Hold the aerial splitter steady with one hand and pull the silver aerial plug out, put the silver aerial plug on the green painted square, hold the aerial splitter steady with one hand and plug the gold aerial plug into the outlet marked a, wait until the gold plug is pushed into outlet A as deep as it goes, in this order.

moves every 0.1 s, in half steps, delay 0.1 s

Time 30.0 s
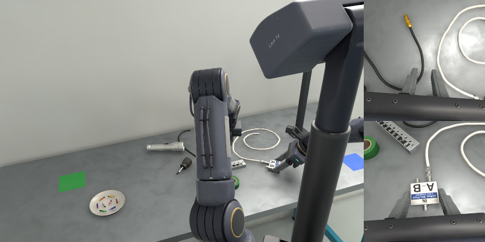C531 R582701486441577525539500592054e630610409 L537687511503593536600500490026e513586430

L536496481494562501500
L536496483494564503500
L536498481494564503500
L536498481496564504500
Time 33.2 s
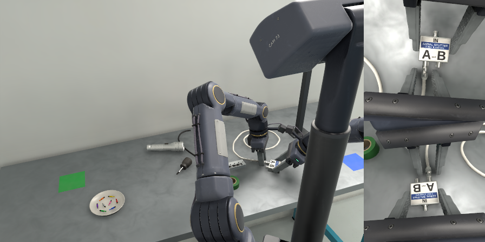C531 R582701487441577525539500592054e630610409 L572702495516598493461500408021e514606450

hold
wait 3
L498498498
R502498496 L494498499502500500500
R504500496 L490498501502500502500
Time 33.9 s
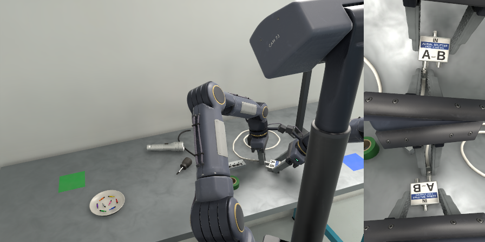C531 R582701487441576525539500592054e630610409 L572702494516598493461500408012e514606450

R506500497500500498500 L487498505
L483500506
L477500508
L473498511
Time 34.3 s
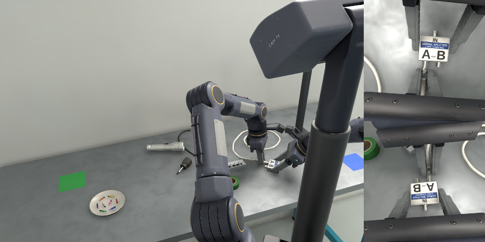C531 R581701487440576525538500592054e630610409 L570702495517598493461500408012e513606450

R511500495 L471498513
R506500497 L477498508
R498500500500500500500 L481498504500500498500
L485492505
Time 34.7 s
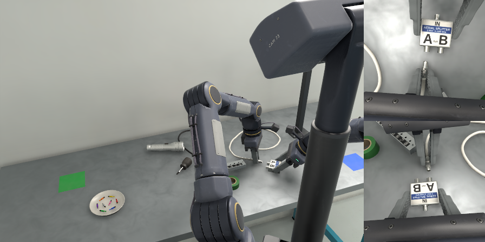C531 R582701486441577525539500592054e630610409 L565702497515599494461500408012e511606450

L490484503
L494464501500498500500
L498442500502496500500
L500416500504494498500
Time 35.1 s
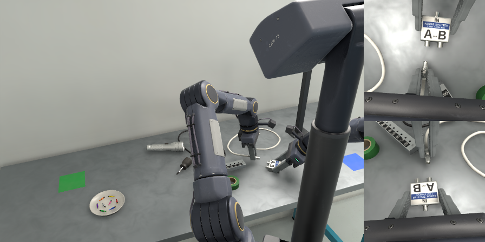C531 R582701487441577525539500592054e630610409 L563695498516598494463501407012e508603447

L500396500504492498500
L504388498506490499500
L508390499508488499500
L510388499508486501500
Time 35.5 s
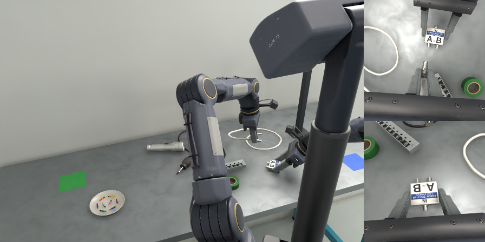C531 R582701487441577525539500592054e630610409 L563674498518598499469505405012e506596441

L512390497510484501500
L518388498512482501500
L518390498512482501500
L520390498512482501500
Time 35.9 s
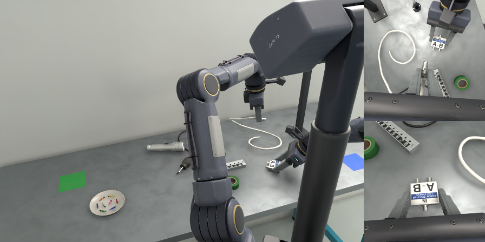C531 R582701487441577525539500592054e630610409 L567650499517598509481512403012e507588432

L519390496512482501500
L519390496512482501500
L518392498514484503500
L518394498514484503500
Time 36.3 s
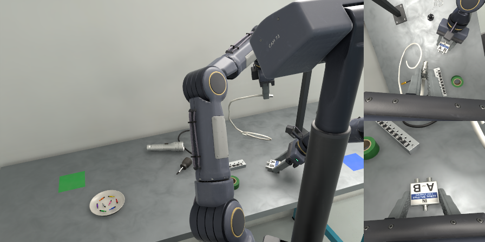C531 R582701487441577525539500592054e630610409 L570626498514597520494521402012e512585428

L519400496512484503500
L513422495508488503500
L508444497506490503500
L504472498
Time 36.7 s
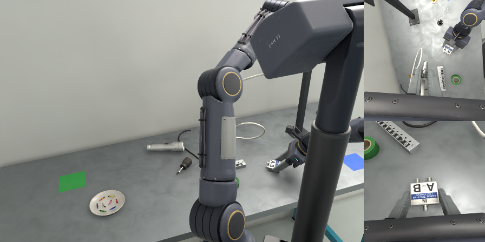C531 R582701487441577525539500592054e630610409 L574607498510595528504528404012e521585427

hold
hold
hold
L500498498502500500500
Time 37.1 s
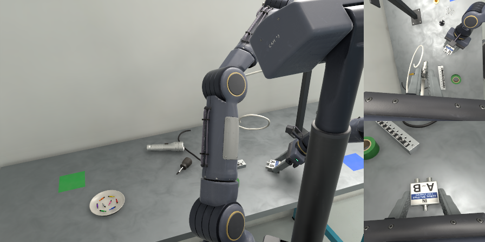C531 R582701487441577525539500592054e630610409 L574605498509595529505529404012e524585427

hold
hold
hold
hold
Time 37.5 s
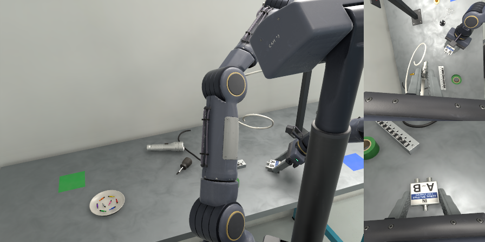C531 R582701487441577525539500592054e630610409 L574605498509595530505529405012e524585427

hold
hold
hold
hold
